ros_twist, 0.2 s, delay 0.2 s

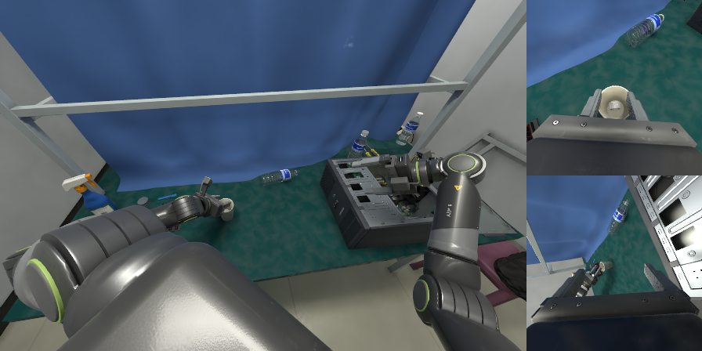R 615 27 305, -5 80 -60, 18 -58 -79, 110. L 366 445 119, 71 14 -69, 12 -99 -8, 46. Camera 119 51 708, 56 42 -71, 60 -80 0

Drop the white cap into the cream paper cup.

right_twist: {linear: {x: 0.000, y: 0.000, z: 0.000}, angular: {x: 0.00, y: 0.00, z: 0.00}}
right_gripper: {position: 0.109}
left_twist: {linear: {x: 0.054, y: 0.014, z: 0.136}, angular: {x: -0.01, y: 0.00, z: 0.04}}
left_gripper: {position: 0.104}
